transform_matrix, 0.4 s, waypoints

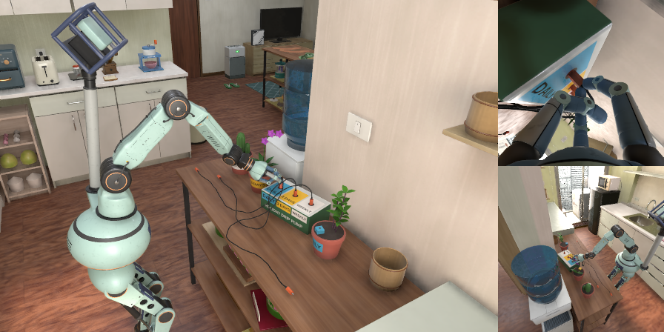R 649 -189 129, 71 -48 -51, 49 -17 85, 15, tips 0 28 101, 10 6 144, -7 3 141. Base. Camera -182 -1401 1017, 42 77 -48, 88 -48 1
matrix: 0.501 0.494 0.711 0.649 0.858 -0.175 -0.483 -0.189 -0.115 0.852 -0.512 0.129; gripper: 0.015; thumb: 0.000 0.028 0.101; index: 0.010 0.006 0.144; middle: -0.007 0.003 0.141
base: 0.000 0.000 0.000

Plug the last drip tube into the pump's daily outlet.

matrix: 0.499 0.503 0.705 0.652 0.859 -0.179 -0.480 -0.193 -0.115 0.845 -0.522 0.138; gripper: 0.011; thumb: 0.000 0.027 0.099; index: -0.002 -0.004 0.136; middle: 0.008 -0.003 0.132
